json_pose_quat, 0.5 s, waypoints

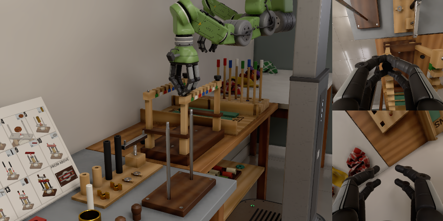R 504 -347 1038, 1 3 -100, 56 83 3, 33, tips 18 -25 147, 18 25 147, -18 24 146, -18 -25 147. L 178 591 1018, 0 0 -100, 99 -11 0, 0, tips 19 3 145, 18 -6 146, -18 -4 145, -18 5 145. Base. Camera -407 1739 1301, 48 -84 -26, -87 -49 -2
{"right": {"position": [0.504, -0.347, 1.038], "rotation": [0.002, 0.294, 0.956, 0.017], "gripper": 0.033, "thumb": [0.018, -0.025, 0.147], "index": [0.018, 0.025, 0.147], "middle": [-0.018, 0.024, 0.146], "ring": [-0.018, -0.025, 0.147]}, "left": {"position": [0.178, 0.591, 1.018], "rotation": [0.000, 0.744, 0.668, 0.000], "gripper": 0.000, "thumb": [0.019, 0.003, 0.145], "index": [0.018, -0.006, 0.146], "middle": [-0.018, -0.004, 0.145], "ring": [-0.018, 0.005, 0.145]}, "base": [0.000, 0.000, 0.000]}

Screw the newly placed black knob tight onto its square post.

{"right": {"position": [0.504, -0.347, 1.037], "rotation": [0.002, 0.293, 0.956, 0.017], "thumb": [0.018, -0.025, 0.146], "middle": [-0.018, 0.023, 0.147], "ring": [-0.018, -0.024, 0.147]}, "left": {"position": [0.178, 0.591, 1.019], "rotation": [0.000, 0.860, 0.510, -0.001], "gripper": 0.001, "thumb": [0.018, -0.020, 0.130], "index": [0.018, 0.030, 0.120], "middle": [-0.018, 0.031, 0.120], "ring": [-0.018, -0.030, 0.121]}}
